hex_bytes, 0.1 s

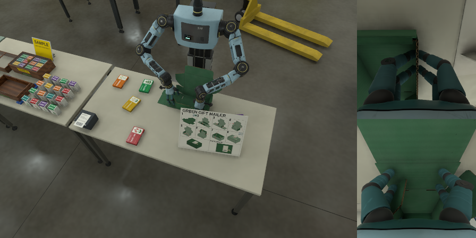R -95 1368 1122, 22 97 -8, 35 0 94, 85, tips 18 -51 131, 19 50 131, -19 50 131, -19 -52 131. L 98 1342 968, 0 100 0, -36 0 -93, 0, tips 18 6 130, 19 -6 130, -19 -6 130, -19 7 130. Base. Camera 2190, -4 83 56, 100 4 0

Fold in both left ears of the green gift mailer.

7287F88377F97BA80F3DC800800800800800800800800800800800800800800800800800800FF3800800800800800800800800800800800800800800800
